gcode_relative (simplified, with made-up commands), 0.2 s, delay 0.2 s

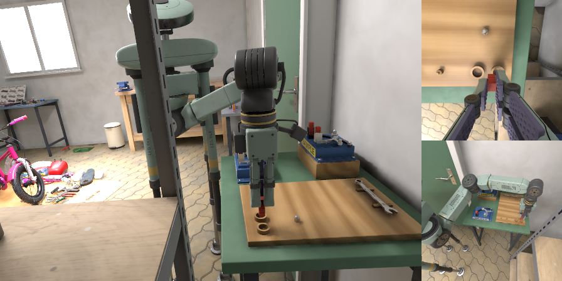R 754 182 909, 1 0 -100, 99 -14 1, 11. Base. Camera 1188 61 1177, -95 7 -31, 10 99 -9

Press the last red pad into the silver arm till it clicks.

G91 G1 X-42.2 Y2.5 Z9.1 A0.0 B0.0 C0.0 S0.0
